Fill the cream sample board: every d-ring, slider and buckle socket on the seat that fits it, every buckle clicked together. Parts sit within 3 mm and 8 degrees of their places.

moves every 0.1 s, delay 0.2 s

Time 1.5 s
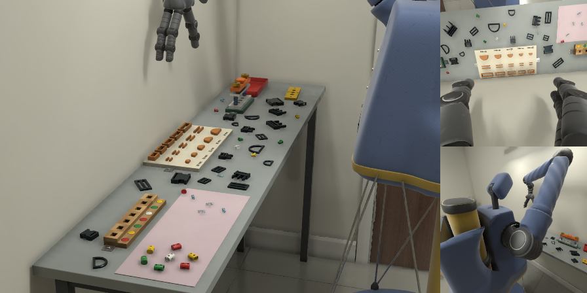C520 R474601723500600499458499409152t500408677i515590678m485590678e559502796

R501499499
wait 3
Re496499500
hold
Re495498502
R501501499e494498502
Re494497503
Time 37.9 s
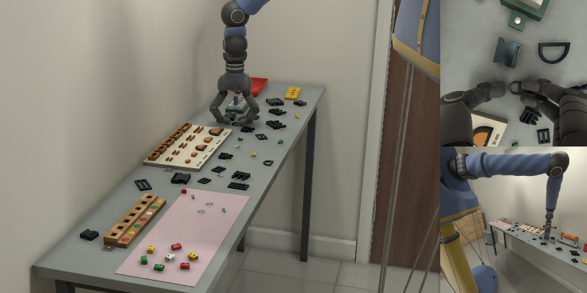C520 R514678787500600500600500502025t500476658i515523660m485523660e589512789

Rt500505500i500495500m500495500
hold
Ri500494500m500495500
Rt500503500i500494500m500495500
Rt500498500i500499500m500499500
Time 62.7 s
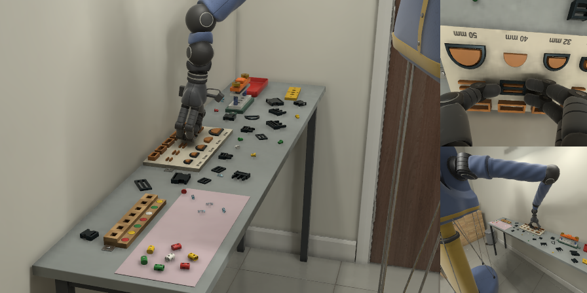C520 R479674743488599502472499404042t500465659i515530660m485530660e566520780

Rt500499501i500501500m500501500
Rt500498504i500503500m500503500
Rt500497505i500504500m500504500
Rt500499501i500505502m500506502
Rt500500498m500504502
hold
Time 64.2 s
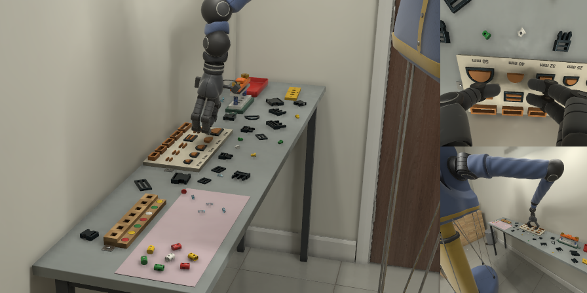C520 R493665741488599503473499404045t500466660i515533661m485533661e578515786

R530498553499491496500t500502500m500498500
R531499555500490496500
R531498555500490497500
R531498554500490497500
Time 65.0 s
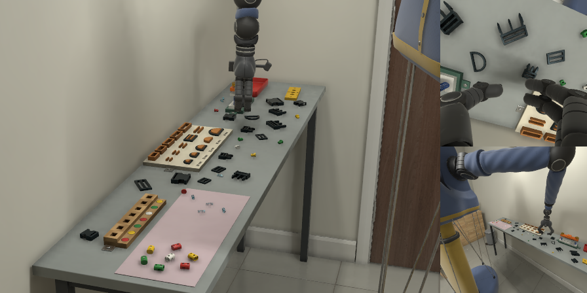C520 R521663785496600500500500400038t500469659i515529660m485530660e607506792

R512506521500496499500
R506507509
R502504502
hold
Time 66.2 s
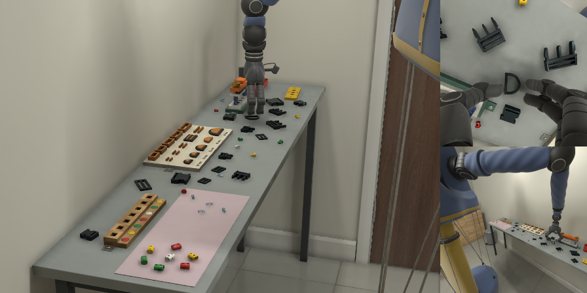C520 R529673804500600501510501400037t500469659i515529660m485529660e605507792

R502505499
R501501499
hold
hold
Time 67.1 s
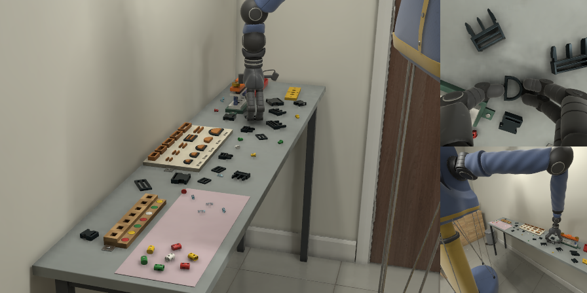C520 R529678804500600500510500400031t500473659i515525660m485526660e602510791

hold
Rt500499499i500499500m500500499
Rt500501498i500498499m500498499
Rt500504497i500497498m500496498
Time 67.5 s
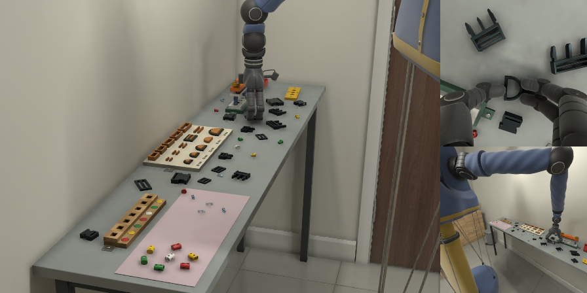C520 R529678804500600501510500400026t500474659i515522660m485522661e602510791

Rt500505498i500496498
Rt500505498m500496498
R501497499t500507498i500495498m500494498
hold
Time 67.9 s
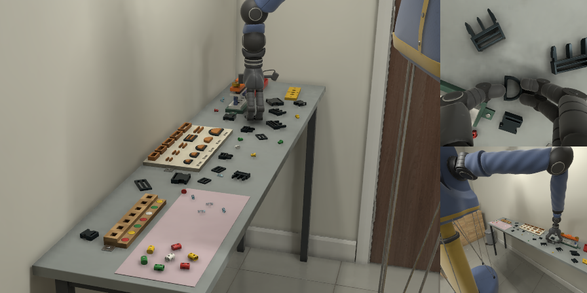C520 R529678804500600500510500400025t500474658i515521660m485522660e602510791

R501497499
R501495499
R501492498
R502486497
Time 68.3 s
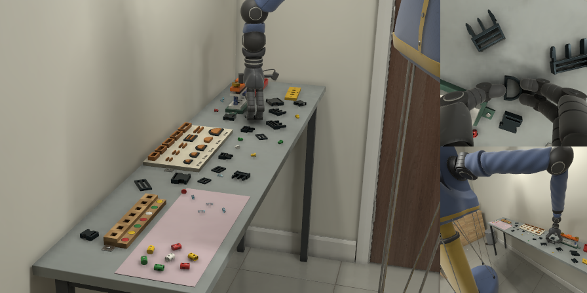C520 R529678804500600500510500400024t500474659i515521660m485521660e602510791

R503477496
R503476496
R502483496
R501491498
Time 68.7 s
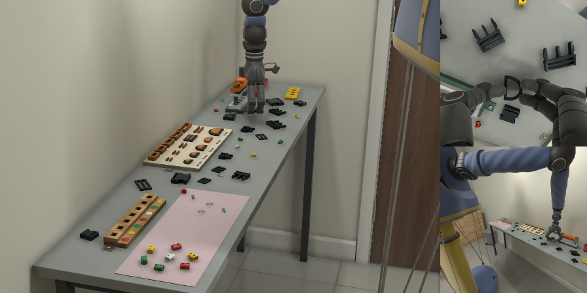C520 R530671803500600501510501400024t500474659i515521660m485521660e606507792

hold
hold
hold
hold
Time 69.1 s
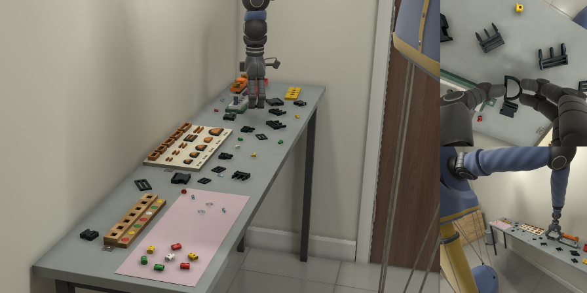C520 R530668803500600501510500400024t500474659i515521660m485521660e608505792

R499492496500503500500
R496486490500508500500
R489486479500518500500
R481489468501528500500
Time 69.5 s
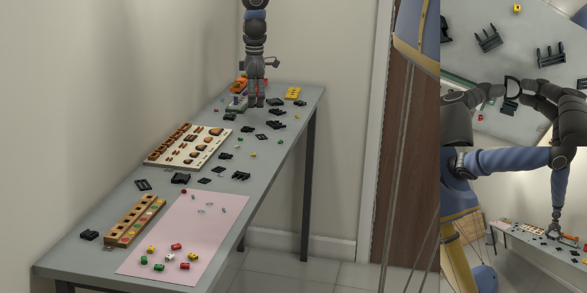C520 R529666802500600500506500400024t500474659i515520660m485521660e609505792

R476494460501534500500
R475498457500537500500t500507496i500496499m500496499
R474498456500538501500
R476499456500538501500
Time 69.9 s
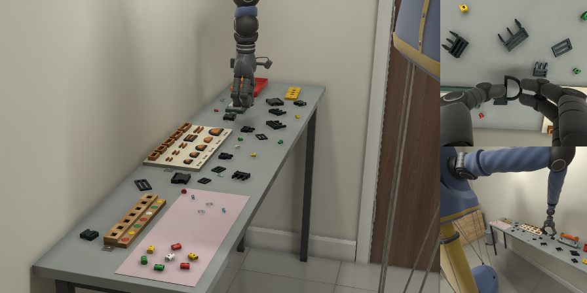C520 R520663787500600501463501407024t500474659i515520660m485521660e605506792

R475498457500539501500
R475498457500538500500e469511494
R475498455500538500500e466511492
R473498455500539501500
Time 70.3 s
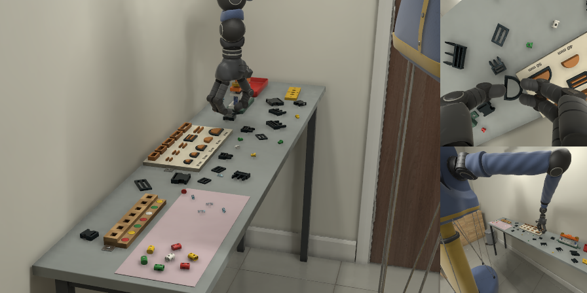C520 R509663768500600501417500444024t500475659i515521660m485521660e595511790

R475499457500538501500
R478503461500535501500
R480510465500531501500
R486514474500523500500
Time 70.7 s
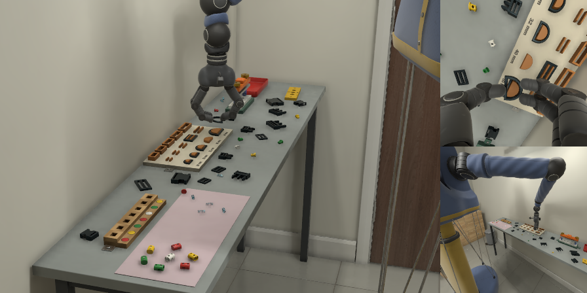C520 R497663749499600501400499498024t500475659i515521660m485521660e582516787

R493512486499512500500
R498507494500505501500e492502497
Re497500499
R501498499
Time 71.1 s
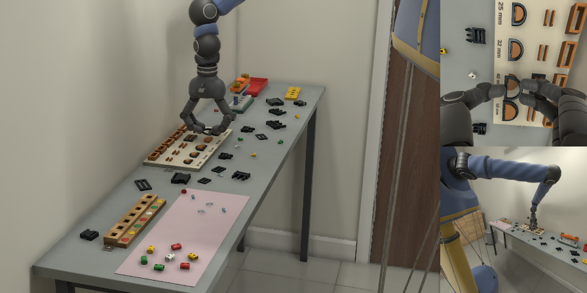C520 R492669740500600500404500527024t500475659i515521660m485521660e572522783

R502498500500500500500
hold
R501500499
R501503499499500499500
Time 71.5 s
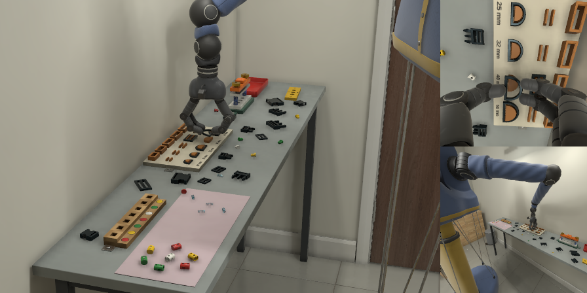C520 R492669740499600501404499528024t500475659i515521660m485521660e571522782

R501504499499501498500
R501504499499501498500
R501505499
R502505499499500499500
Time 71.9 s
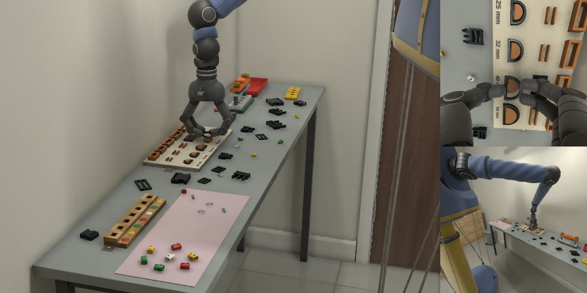C520 R492671739501600500404501528024t500475659i515521660m485521660e570523782

R501504498
R500503499
R501502499
hold
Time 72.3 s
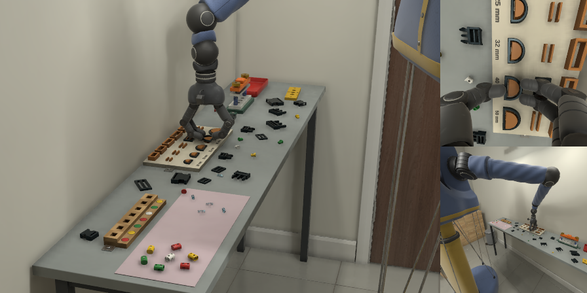C520 R492674739502600498404503528024t500475659i515521660m485521660e569524781

hold
Rt500506496i500497499
Rt500502499i500499500m500498500
Rt500499500i500501500m500501500
Rt500498500i500502500m500502500
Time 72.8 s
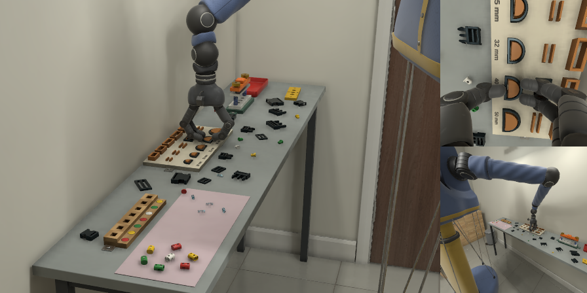C520 R492675739502600498404503529024t500475659i515521660m485521660e568524781

Rt500496500i500503500m500504500
Rt500495500i500505500m500505500
Ri500506500m500505500
Rt500499500
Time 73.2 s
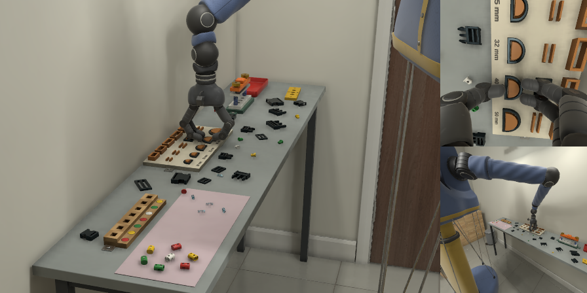C520 R492675739502600499404503529028t500473659i515523660m485523660e568524781

hold
hold
hold
R501493499
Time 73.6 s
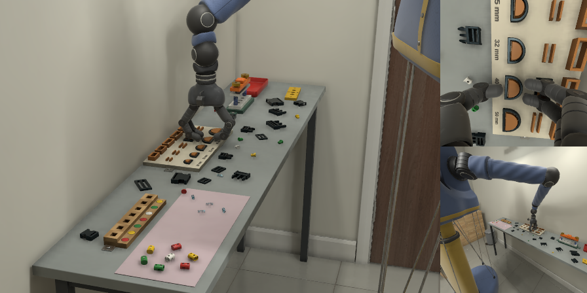C520 R492675739502600499404503529036t500470659i515528660m485528660e568524781

R501486498
R500476491500496500500
R500470480500490500500t500502500i500499500m500499500
R500477463500482501500i500498500e489497496
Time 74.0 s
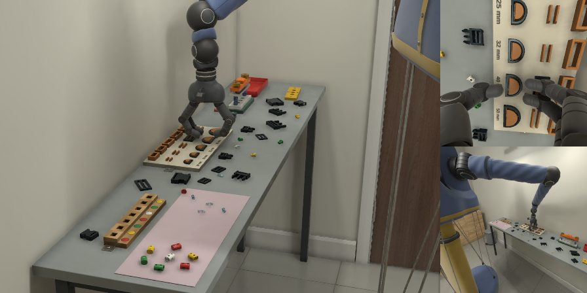C520 R492671739502600499404503528036t500470659i515528660m485528660e569523781

R500488448500474501500e479503491
R499495439500469500500m500499500e470508486
R500498436500468500500e466512482
R500499435500468500500e465511481
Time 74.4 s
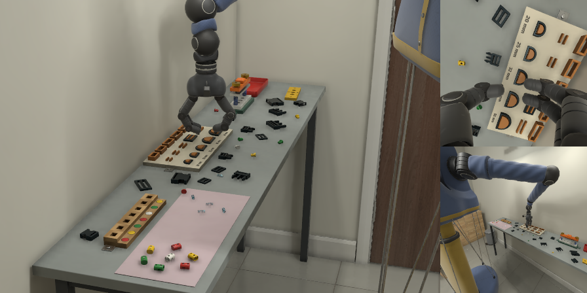C520 R492663721501600499400501496033t500472659i515527660m485527660e566522780

R501499435499467500500e463513477
R500498435499467500500e462512475
R500498437499469501500e463513473
R500501445500473501500e466511474
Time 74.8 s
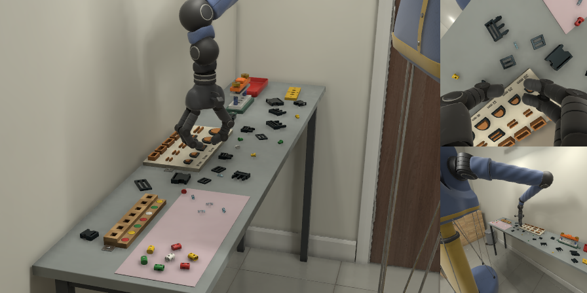C520 R492663692501600500415501448032t500472659i515527660m485527660e550527771

R501506455500478500500e471511476
R501508472500486500500
R501509487500494500500
R501505496499498500500
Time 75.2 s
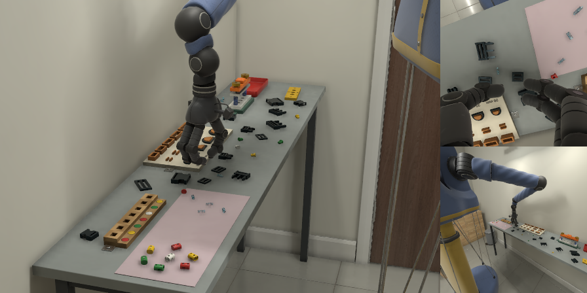C520 R492665670500600500440500420032t500472659i515527660m485527660e534532759

hold
hold
hold
R500501499
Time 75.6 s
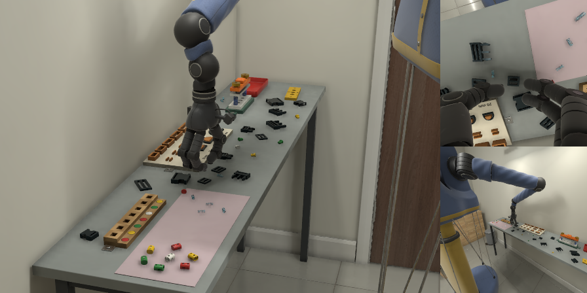C520 R492667668500600499443500418032t500472659i515527660m485527660e532534756

R500505499
R500511500501501501500
R500516500
R501517499
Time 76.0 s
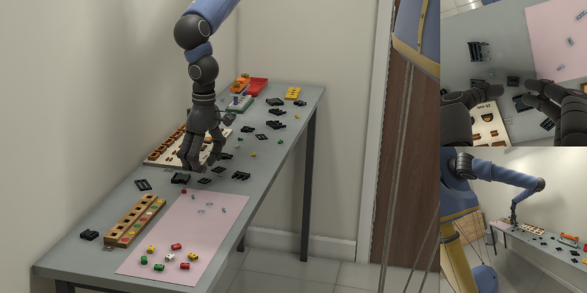C520 R492669668500600500443500418032t500472659i515527660m485527660e532534756

R501516499500501500500
R501511499
R502505499
R501501500
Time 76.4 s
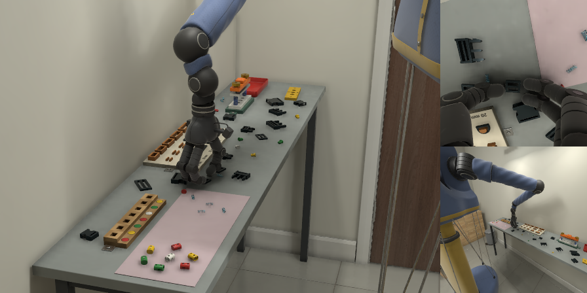C520 R491677669500600500442500419032t500472659i515527660m485527660e531539754

hold
hold
Rt500504500i500496500m500496500
Ri500495500m500495500
Rt500504500i500495500m500495500
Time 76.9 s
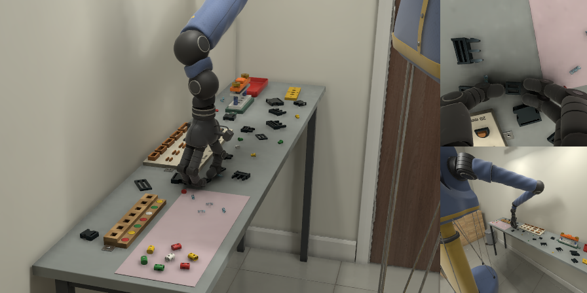C520 R491678669500600500442500419032t500472659i515527660m485527660e532540754

Rt500503500i500495500m500495500
Rt500503500i500495500m500495500
Rt500499499i500499499m500499499
Rt500501498i500499499m500498499
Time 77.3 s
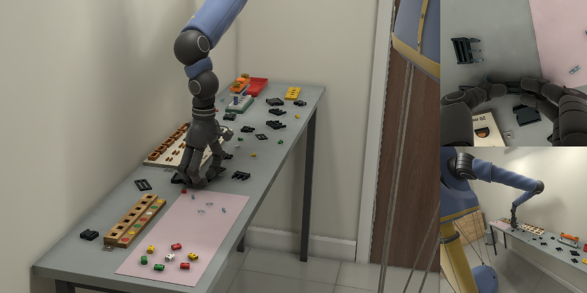C520 R491678669500600500442500419023t500476659i515522660m485522660e532540754

hold
Rt500504498i500497499m500497499
R501498499t500505498
Ri500496499m500496498
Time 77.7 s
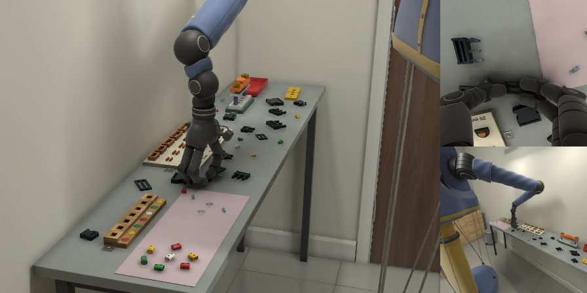C520 R491678669500600500442500419022t500476658i515520660m485520660e532540754

R501497499t500506498m500495498
R501496499i500495498
R501494499t500507497m500494498
R501490499e499493502
R501482499
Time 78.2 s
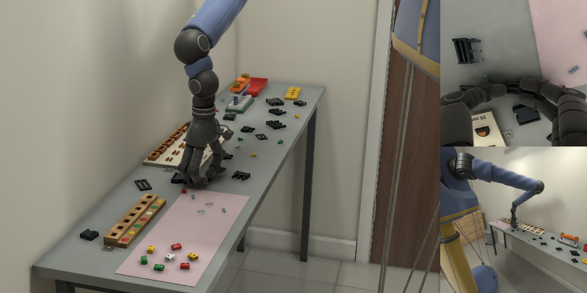C520 R491677669500600500442500419022t500476659i515520660m485520660e532539754

R501476499
R501480499
R501487499
hold
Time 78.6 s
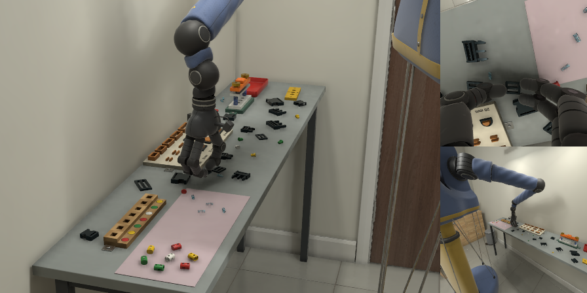C520 R491671669500600500442500419022t500476659i515520660m485520660e532535756

hold
hold
hold
R498491503500499501500
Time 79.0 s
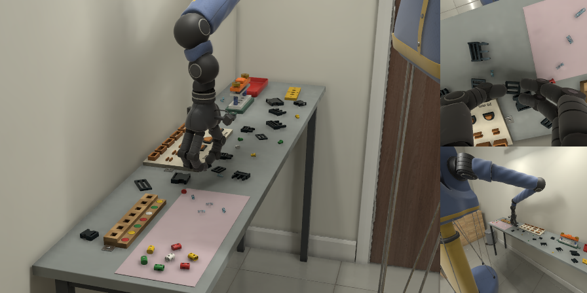C520 R491668669500600500442500419022t500476659i515520660m485520660e532534756

R494485509501497501500
R483485521501493502500
R473490533502489503500e510485512
R465494544503486504500e511485512
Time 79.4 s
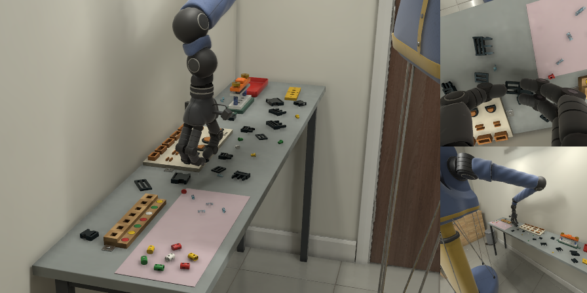C520 R489664672499600501445500417022t500476659i515520660m485520660e533532758

R461498546503484504500e511490511
R466506542503486503500e508497507
R473511534502489503500e505499504
R484512519502493503500e502502501
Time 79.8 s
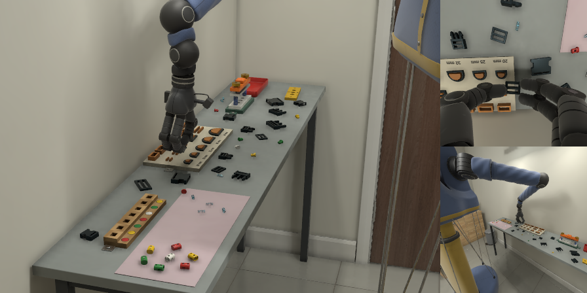C520 R472663691493600503464501407022t500476659i515520660m485520660e537526762

R494510507
R499505501
hold
hold
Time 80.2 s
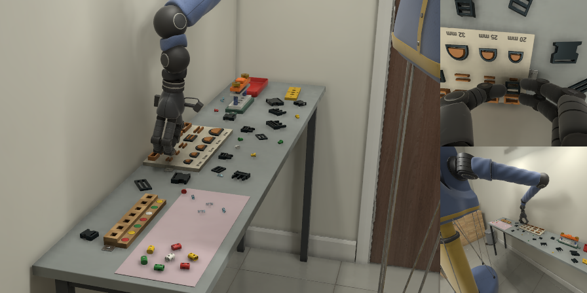C520 R466668699491599504472502404022t500476659i515520660m485520660e538527763

hold
R502501498
R502504498499500501500
R502506498
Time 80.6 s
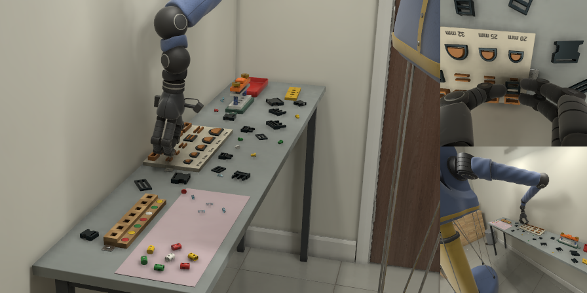C520 R466669699490599505472502404022t500476659i515520660m485520660e538527763

R502507498499500501500
R501506498
R501504499500500501500
R501503499
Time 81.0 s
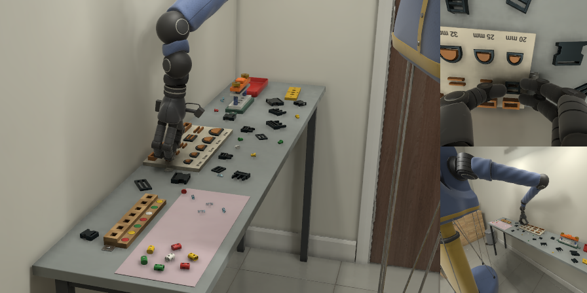C520 R466672698489599503472500404022t500476659i515520660m485520660e539529763

R501503499
hold
hold
hold
